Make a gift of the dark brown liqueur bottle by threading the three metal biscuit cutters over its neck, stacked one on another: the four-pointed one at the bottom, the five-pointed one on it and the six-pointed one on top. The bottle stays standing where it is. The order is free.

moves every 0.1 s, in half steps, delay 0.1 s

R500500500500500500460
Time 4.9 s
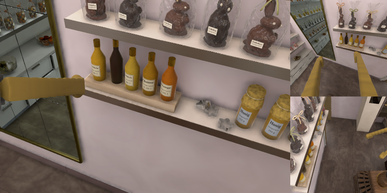C540 R449578342495561579600497508140

R503504507502496493460
R507512519503490480460
R514522533506482464500
R519528546509476450460
R522534554510474441460
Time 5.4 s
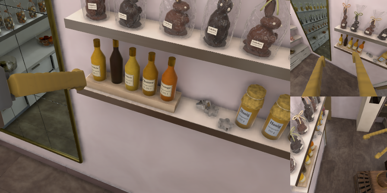C540 R452583350502557582591466522113

R525536557508474437460
R528538558506474436460
R530538557503476435460
R532540556503476433460
R534542558500478432500
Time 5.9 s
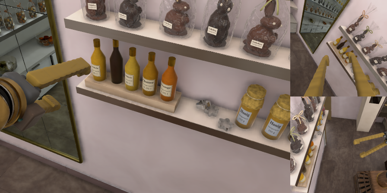C540 R459593365513550586553423537082

R538542556497480430500
R541540557496482431500
R547544557492484433500
R549544556489486431500
R555548556489486431500
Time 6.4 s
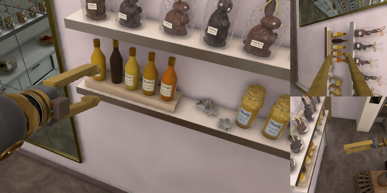C540 R471605381528542586489412546058

R560548557487488432500
R565548553484492435500
R563546549485492442500
R568548549484494446500
R577552550482496447500
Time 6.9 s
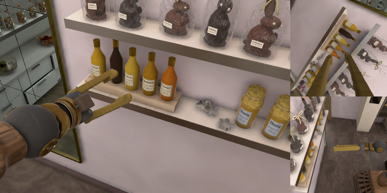C540 R490620397543532584436445554058

R582554548481498449500
R585552545482498453500
R587552544484498457500
R587552544483500461500
R586550542485502465500
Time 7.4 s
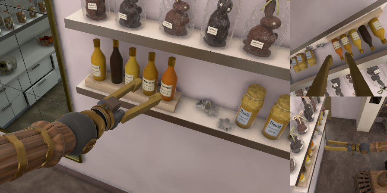C540 R513634410553526581420485558058

R588550540486502469500
R588550540488502473500
R588548540488502474500
R588550540489502476500
R587550538490504478500
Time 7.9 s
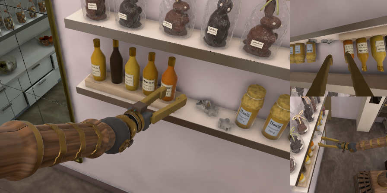C540 R537648422559522577420512558058

R585548539490504480500
R582546538491502482500
R569538530493502486500
R549528522494502489500
R528514513
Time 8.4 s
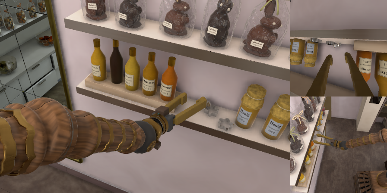C540 R554658430563520575423526558058

hold
hold
hold
R501502502
R507512508
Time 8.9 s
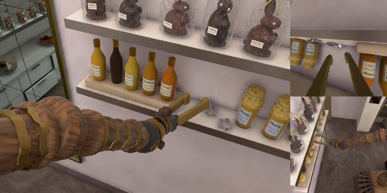C540 R556659430563519575423527558058

R515526516
R521538522
R525542527
R526532529
R523522528
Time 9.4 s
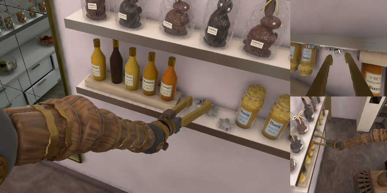C540 R561668437563519575423527558058

R519512523
R515506518
R508502510
R503500503
hold
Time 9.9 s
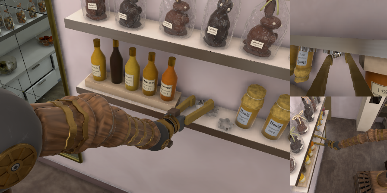C540 R565670441563519575423527558058

hold
R500500500502500499483
hold
R500500500500500500500
hold
hold
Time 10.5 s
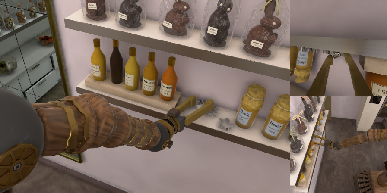C540 R565670441564519575423527558049

hold
hold
R500498500500500500495
hold
hold
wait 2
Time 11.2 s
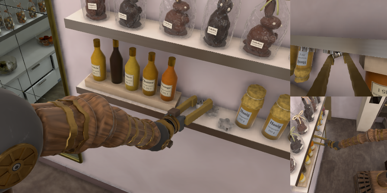C540 R565669441564519575423527558044

hold
R491492499503498503500
R483486496507496506500
R478488481511490511500
R472496466516486515500
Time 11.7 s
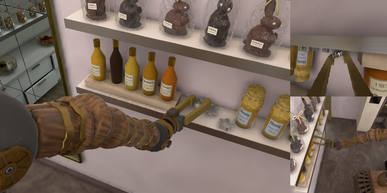C540 R562668439560518578420520557044

R470502460519484516500
R471508462519484516500
R478512474516486513500
R487514483511490511500
R495510491
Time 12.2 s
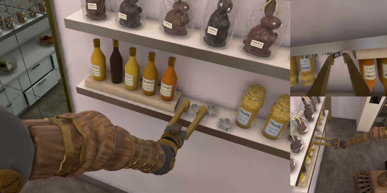C540 R555670430547513587412500548044

hold
hold
hold
R501500502502500499515
hold
R500500500500500500500
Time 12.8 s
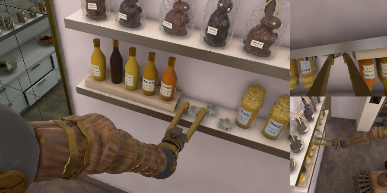C540 R555671430547513587412500547044

hold
hold
hold
hold
hold
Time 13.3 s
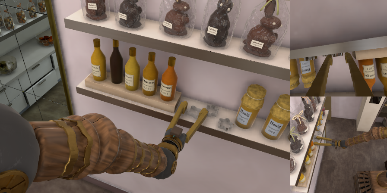C540 R555671430547513587412500547059

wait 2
R500500500495502504500
R500502500488504507500
R500504500479508512500
R500506500476508515500
R500504500479508512500
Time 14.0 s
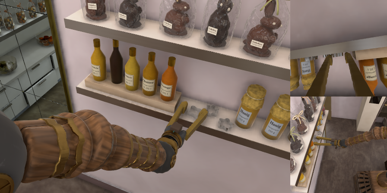C540 R555671430549525583414499551059

R500504500484506508500
R499500498491502505500
hold
hold
hold
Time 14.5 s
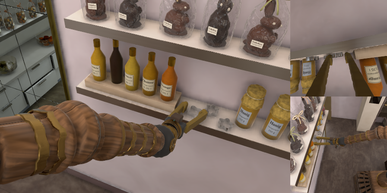C540 R555672430550536579415500553059

R500500500500500500481
hold
hold
hold
hold
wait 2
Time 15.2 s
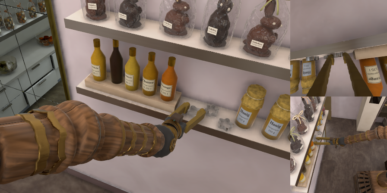C540 R555672430550536579415500553043

hold
R500500500500500500496
hold
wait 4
R495484491
R485470478
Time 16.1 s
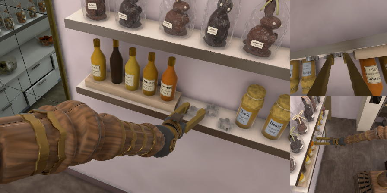C540 R555672430550536579415500553042

R468464461504498499500
R453464447505498496500
R438462448507496495500
R429458458509496496500
R423452484509496496500
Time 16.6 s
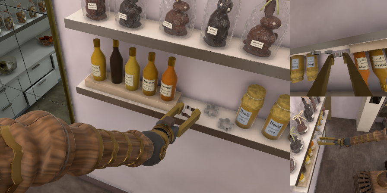C540 R543662418549530582414500552042

R418448509511494494500
R414448526511494494500
R415446534511494496500
R415446536511492496500
R415446534512492493500
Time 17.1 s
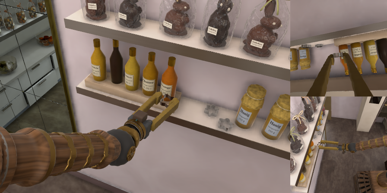C540 R520648422548520586413499549042

R415448534512492493500
R415446536512492493500
R415444536512492493500
R415446534512492493500
R415448534513492495500
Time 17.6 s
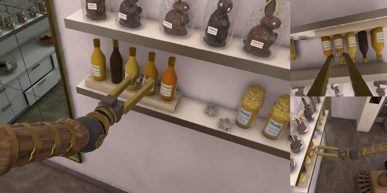C540 R495632433544507590410499544042

R415446536513492495500
R415446536511492494500
R419448539511494494500
R428452548509494495500
R442460556507494495500
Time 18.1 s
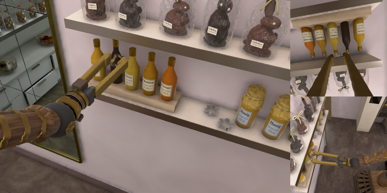C540 R474619442540497592408499540042

R462474553
R481486541504498499500
R491492522
hold
hold
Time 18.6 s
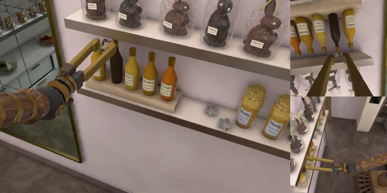C540 R466614452538494592408500538042

hold
hold
hold
R508498516
R518496536
R523496549
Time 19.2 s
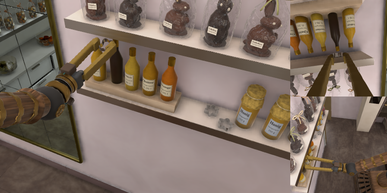C540 R469613456538494592408500538042

R521498552
R521500550
R518502542498500501500
R512508527493500503500
R504516511485500506500
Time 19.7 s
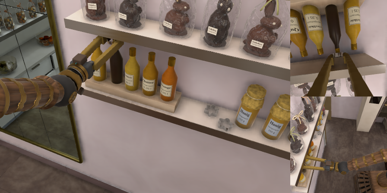C540 R473614468538496592408500538042

R501524504476500511500
R503530501471500513500
R503528501471500513500
R501526502470500511500
R501520502474500510500
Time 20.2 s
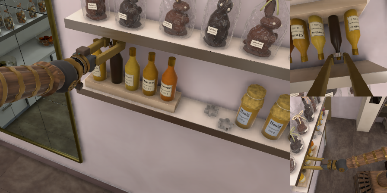C540 R474622469538523590408500539042

R500514500480500510500
R500508500488500507500
R501504502493498503500
R501502502496500501500
R500500500498500501500
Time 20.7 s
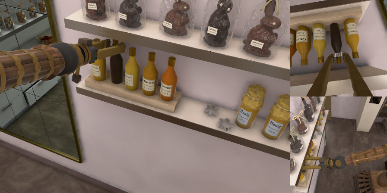C540 R474624469536534587407500538042

hold
hold
R500500500500500500516
hold
hold
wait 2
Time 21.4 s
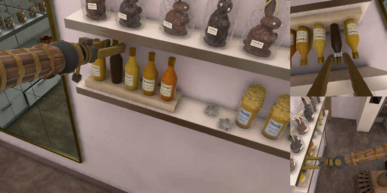C540 R474624469536535587407500538044

hold
hold
hold
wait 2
R492498479
R482498458
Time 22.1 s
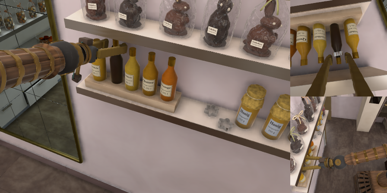C540 R474624469536535587408500538058

R474498437
R473502429
R486504435
R506512447498502501500
R537518456498504501500
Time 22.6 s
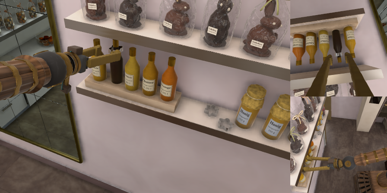C540 R469625451536534587408500538058

R566524460498506501500
R585530460498508501500
R593532459500510500500
R597534457500510500500
R596536455498510501500
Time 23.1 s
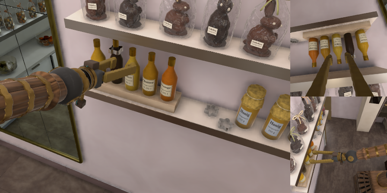C540 R489631441541535584410500543058

R596534455498510501500
R599534457499508498500
R599534457499508498500
R598532455500508500500
R598532455500508500500
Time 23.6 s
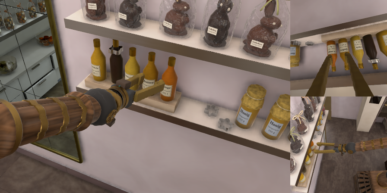C540 R515641429546536582413500549058

R599534457499508498500
R599532457499508498500
R596530455
R596530455500506500500
R596530455
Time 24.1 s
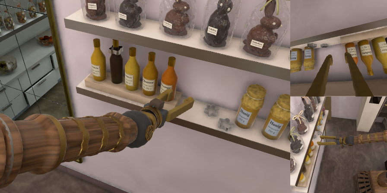C540 R544651416549536579415499553058

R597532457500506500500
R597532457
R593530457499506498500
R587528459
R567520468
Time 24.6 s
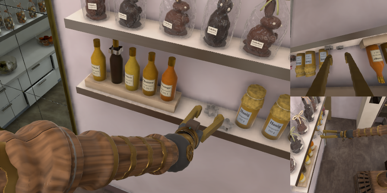C540 R568659406551536578417499555058

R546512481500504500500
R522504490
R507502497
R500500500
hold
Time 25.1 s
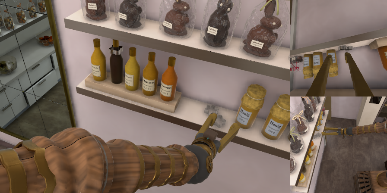C540 R576661402552536577417499556058

hold
hold
R487508511494496502500
R477520524489494506500
R482530532490494508500
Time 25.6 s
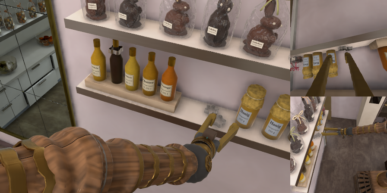C540 R574663404551538577416500555058

R494536536491494505500
R507534540495496504500
R517528539
R521520533
R515510524
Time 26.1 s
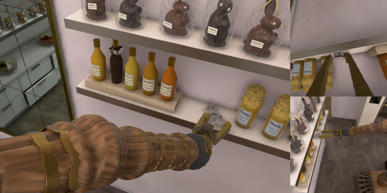C540 R575671414547544576415499553058

R509504512
R503500503
R500498500
hold
hold
hold
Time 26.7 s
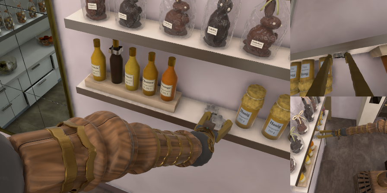C540 R577672417547544577415499552058

R500498500
hold
hold
hold
R500498500500500500475
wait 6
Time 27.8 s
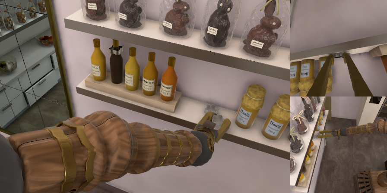C540 R577672417547544577415499552038

hold
hold
R500500500500500500495
hold
hold
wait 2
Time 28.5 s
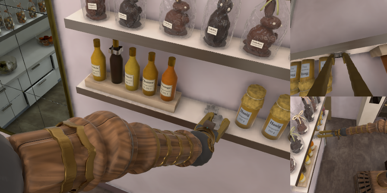C540 R577672417547544577415499552037

hold
R492482490
R482464479503498497500
R460452468507498495500
R442452464509498495500
R430442477511498494500
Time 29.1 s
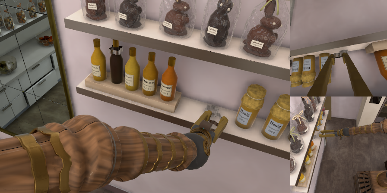C540 R568663410547539579414500552037

R425436500512498493500
R423432518514498493500
R423428529514498493500
R420426532515498490500
R419426535515498490500
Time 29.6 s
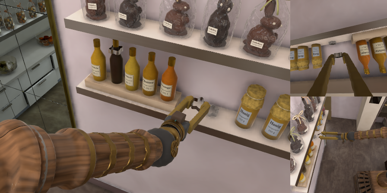C540 R545642416550524583414500551037

R421428534516498492500
R420428532516496492500
R416432533514496491500
R413436535514496491500
R410446538512496493500
